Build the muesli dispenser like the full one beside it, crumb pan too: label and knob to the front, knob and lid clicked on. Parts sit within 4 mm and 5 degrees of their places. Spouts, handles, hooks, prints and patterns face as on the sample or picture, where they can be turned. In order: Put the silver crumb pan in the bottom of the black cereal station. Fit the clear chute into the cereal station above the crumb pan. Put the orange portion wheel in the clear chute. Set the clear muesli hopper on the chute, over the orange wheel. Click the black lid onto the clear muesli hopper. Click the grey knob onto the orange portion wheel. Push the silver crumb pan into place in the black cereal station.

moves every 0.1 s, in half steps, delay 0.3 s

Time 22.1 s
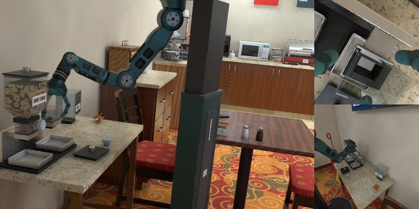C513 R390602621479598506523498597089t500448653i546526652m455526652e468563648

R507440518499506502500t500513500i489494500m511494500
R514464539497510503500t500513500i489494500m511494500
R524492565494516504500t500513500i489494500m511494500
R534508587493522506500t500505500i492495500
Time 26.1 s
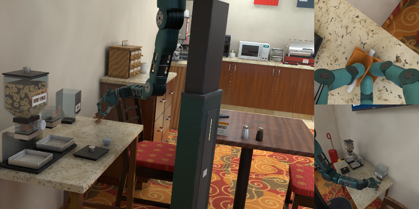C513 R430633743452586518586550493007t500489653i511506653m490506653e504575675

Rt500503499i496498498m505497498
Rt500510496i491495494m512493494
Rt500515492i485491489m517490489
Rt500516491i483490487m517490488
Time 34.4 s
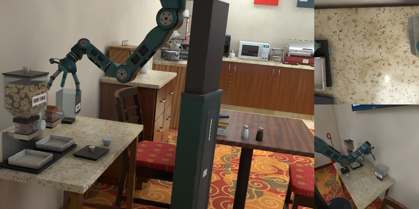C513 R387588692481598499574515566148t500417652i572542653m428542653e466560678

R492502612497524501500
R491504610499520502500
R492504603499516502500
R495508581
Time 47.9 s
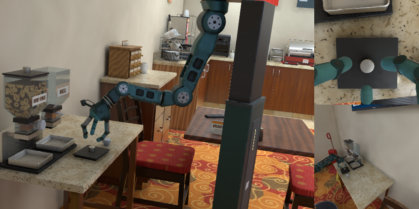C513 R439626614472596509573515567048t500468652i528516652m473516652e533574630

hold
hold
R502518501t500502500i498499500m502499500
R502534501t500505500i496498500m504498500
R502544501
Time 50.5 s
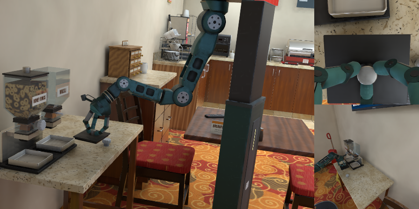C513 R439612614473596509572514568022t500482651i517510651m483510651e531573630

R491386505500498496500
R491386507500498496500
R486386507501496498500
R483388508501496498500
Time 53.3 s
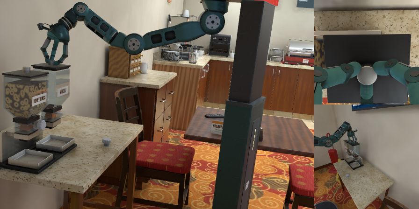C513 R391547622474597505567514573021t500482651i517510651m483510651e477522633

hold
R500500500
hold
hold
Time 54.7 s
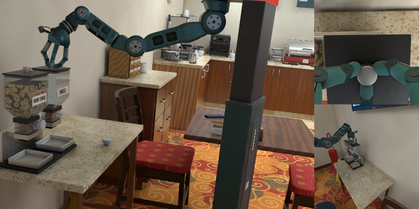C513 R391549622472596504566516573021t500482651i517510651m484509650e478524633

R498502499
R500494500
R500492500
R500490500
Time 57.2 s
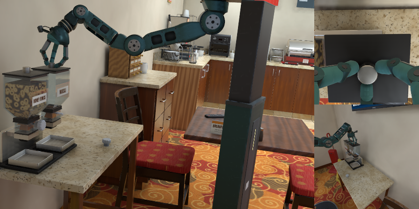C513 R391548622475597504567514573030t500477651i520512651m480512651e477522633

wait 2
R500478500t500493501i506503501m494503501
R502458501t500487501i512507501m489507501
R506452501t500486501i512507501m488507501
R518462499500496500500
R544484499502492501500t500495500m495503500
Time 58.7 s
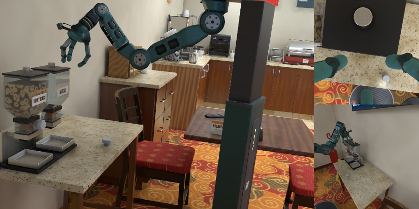C513 R416546623472596502552514585062t500461652i534520652m466520652e488542636

R555600528506468496500
R548604530507468494500
R544606530507468494500
R538606532507468494500
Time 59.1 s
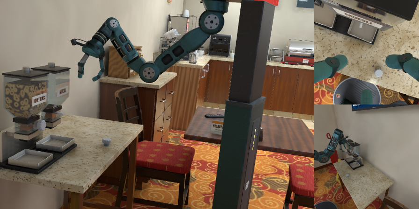C513 R431567628474596499530509595062t500461652i534520652m466520652e501556640

R534608532507468494500
R533608534508468492500
R534608532509470493500
R531606533508472491500
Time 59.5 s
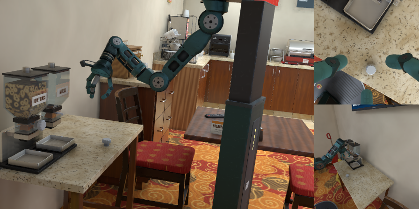C513 R439589635478597498507504600062t500461652i534520652m466520652e511563642

R530606531507474488500
R526604531505476483500
R524598526504478480500
R515578520502484481500
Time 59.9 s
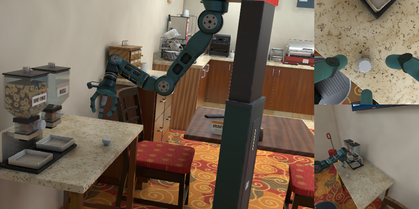C513 R446611641485599500487498599062t500461652i534520652m466520652e516566643

R510556513501490483500
R504528506500496489500
hold
hold
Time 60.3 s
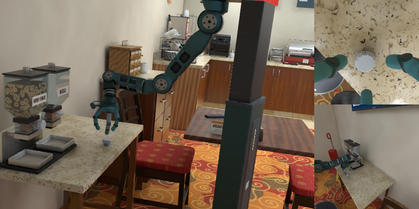C513 R450629646498600500475500597062t500461652i534520652m466520652e510562646

hold
R501516498t500502500i498499500m502499500
R500530500t500505500i496498500m504498500
R500536500m504498500
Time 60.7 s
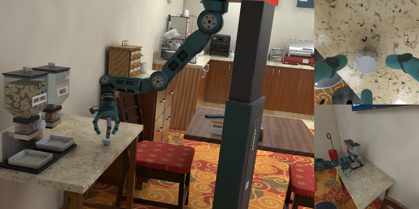C513 R451630646500600500474500597062t500461652i534520652m466520652e509561646

R500534500t500505500i496498500m504498500
R500526500t500504500i496498500m504498500
R500516500t500504500i496498500m504498500
Rt500504500i496498500m504498500
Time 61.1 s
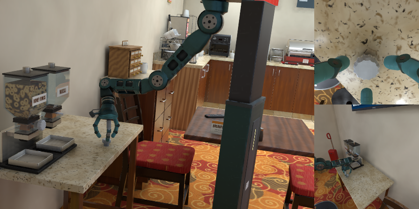C513 R451635646500600500474500597054t500465652i530518652m469518652e507560646

Rt500504500i496498500m504498500
Rt500504500i496498500m504498500
R500500500t500504500i496498500m504498500
Rt500501500i499500500m501500500
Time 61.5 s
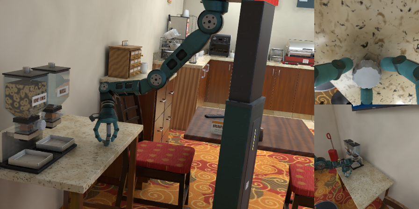C513 R451638646500600500474500597042t500471652i525515652m474515652e506559647

Rt500512495i485491493m516491493
Rt500524488i470483482m531482481
Rt500532481i462478471m539477470
R500498500t500531482i462478472m538478471
R497486497503498503500t500530483m538478472
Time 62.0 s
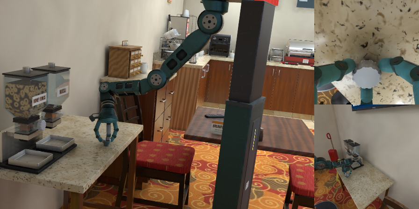C513 R451638646500600500474500597036t500475652i523513652m477513652e506559647

R494472493505494509500
R488464484512490516500
R482466477518488523500
R480470472521488527500
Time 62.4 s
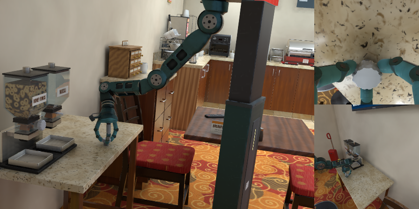C513 R450637645498600501473498596035t500476651i522513651m477513652e509561645

R479472473520488528500
R480474476520486528500
R480476476520486528500
R482480477520486528500
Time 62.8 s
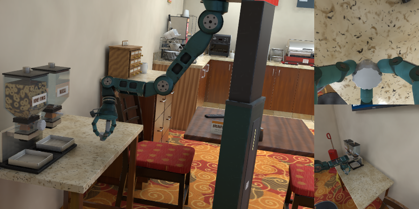C513 R445629640478597514467479592035t500476651i522513651m477513652e517567639

R482480477520486528500
R483480479520486528500
R483480479520486528500
R483482479521486527500
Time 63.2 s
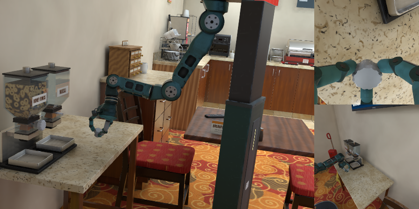C513 R441625636460589523464461585035t500476651i522513651m477513652e525571634

R483482479520486528500
R483480479520486528500
R483482479520486528500
R483482479520488528500
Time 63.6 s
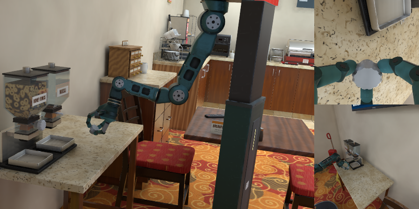C513 R436620632438572531466440573035t500476651i522513651m477513652e531573631

R482482481520488528500
R483482479520486528500
R481482479520486528500
R483482479521486527500
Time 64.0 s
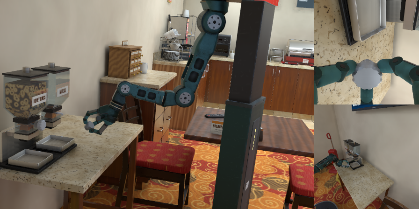C513 R433616628424556534473426562035t500476651i522513651m477513652e537575630

R480480480521486527500
R478478480520486528500
R477478479520486528500
R475478476520486528500
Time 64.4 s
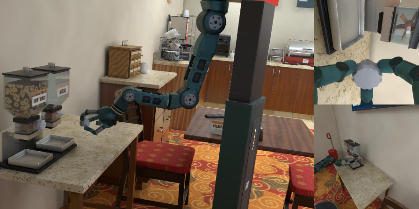C513 R429611624412535533484413547035t500476651i522513651m477513652e541575629

R474478475520486528500
R474480480517488525500
R474482484514490519500
R484488491509494510500
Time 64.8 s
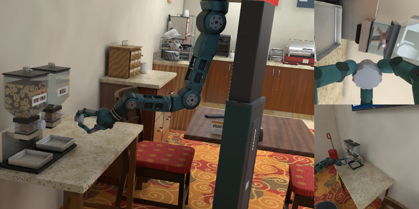C513 R422605618404508526500405531035t500476651i522513651m477513652e541575628

R495496498503498503500
hold
hold
R500500500
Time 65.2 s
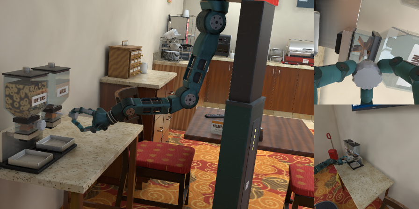C513 R419602616402498521508403525035t500476651i522513651m477513652e539575627

Rt500529484i462480473m539479472
R493500501i462480473m539479472
R481504505499502497500i462480473m539479472
R471504507499504497500i462480473m539479472
R466502507i462480473m539479472
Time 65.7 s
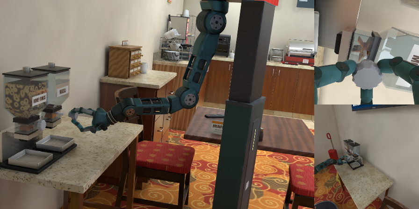C513 R419603616402498521508403525035t500476651i522513651m477513652e538575627

R471500507i462480472m539479471
R478500506i462480472m539479471
R485498504i462480472m539479471
R486500503i462480472m539479471
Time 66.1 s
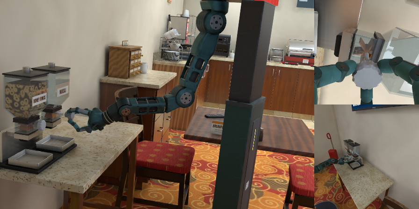C513 R413603617403499523507404525035t500476651i522513651m477513652e532573626

R486498503i462480472m539479471
R486500503i462480472m539479471
R490500502i462480472m539479471
R495500502i462480472m539479471
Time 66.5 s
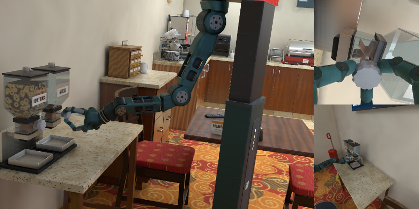C513 R409603618403499523507404525035t500476651i522513651m477513651e529572626

Ri462480472m539479471
Ri462480472m539479471
Ri462480472m539479471
R496500500i462480472m539479471
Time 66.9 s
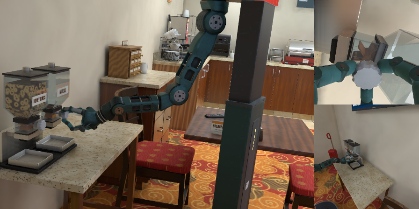C513 R408603619403499523507403525035t500476651i522513651m477513651e527571625

R488500501i462480472m539480471
R483500504i462480472m539480471
R482500505i462480472m539480471
R478500506i462480473m539480472
R473500508i462480473m539480472
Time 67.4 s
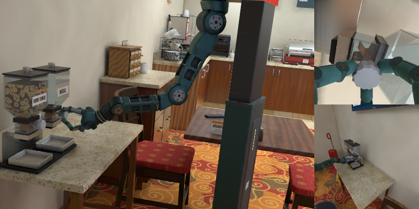C513 R406603619403499523507404525035t500476651i522513651m477513651e526571625

R471502507
hold
R481506505
R493506501
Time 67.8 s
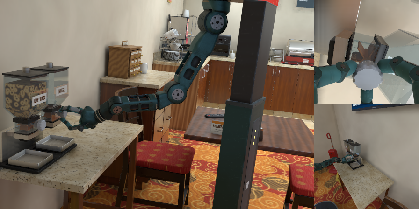C513 R406602619403499523507404525034t500477650i523513651m477513651e524570625

R503506499
R510504498
R512502499
R512500499
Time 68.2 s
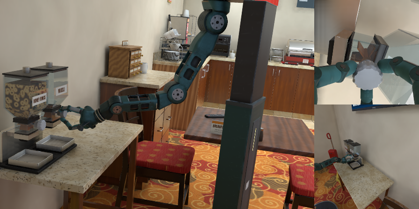C513 R406603619403499523507403525035t500476650i522513651m477513651e526571625

R510500498t500530483
hold
hold
R502500501512500497500
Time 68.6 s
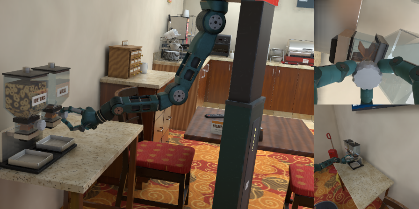C513 R408603619403499523507404525035t500476651i522513651m477513651e527572626

R500500504524500495500
R498500504529500493500
R499500502527500492500
R500500500518502495500
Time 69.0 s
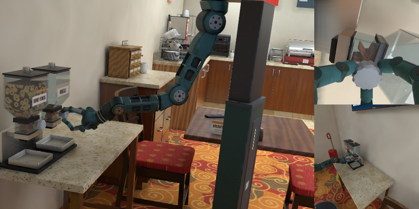C513 R408603619403499523506402520035t500476651i522513651m477513651e527571625

R500500500507502499500
hold
hold
R501500503500500500500t500523488i471483482m530482481
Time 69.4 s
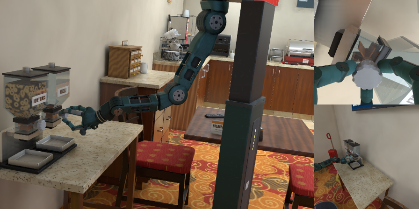C513 R408603619403499523502400504035t500476651i522513651m477513651e526571624

Rt500508497i489494496m511493496
Rt500499500i500500501m500500501
R500500500t500499500i501500500m499500500
Rt500499499i501501499m499501499
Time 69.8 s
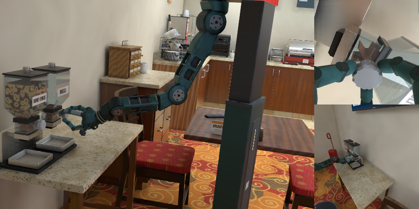C513 R408603619403499523502400504036t500475651i523513651m477513652e526571624

Rt500499499i501501499m499501499
Rt500495500i504502500m496503499
Rt500493501i506503501m495503500
hold
Rt500497501m498501501
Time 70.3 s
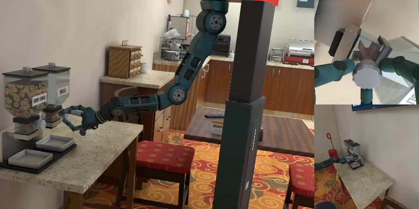C513 R408603619403499523502400504042t500472650i525515651m474515652e526571624

R503500499
R519500495t500499501
R543500492
R565500485
